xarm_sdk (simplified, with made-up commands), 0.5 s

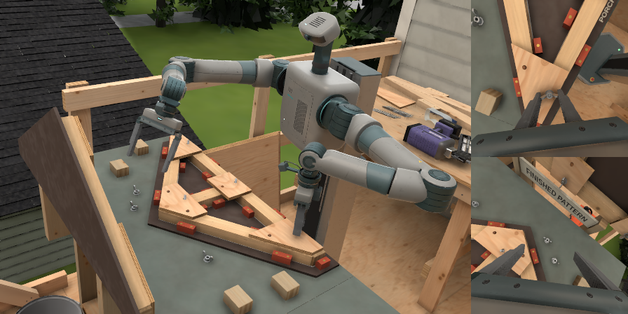R 729 57 162, 38 17 -91, 67 -73 15, 128. L 340 435 73, 0 0 -100, -68 -73 0, 43. Base. Camera 1085 1395 977, -40 -77 -49, -91 41 9
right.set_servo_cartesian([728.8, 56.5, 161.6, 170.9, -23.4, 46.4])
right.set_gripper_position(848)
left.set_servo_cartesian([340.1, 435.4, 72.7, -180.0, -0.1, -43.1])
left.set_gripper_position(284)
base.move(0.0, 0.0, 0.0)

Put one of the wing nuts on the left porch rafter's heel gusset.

right.set_servo_cartesian([729.1, 56.6, 161.4, 170.9, -23.4, 46.4])
left.set_servo_cartesian([339.9, 435.5, 72.3, -180.1, 0.0, -42.7])
left.set_gripper_position(357)
base.move(0.0, -0.1, 0.0)
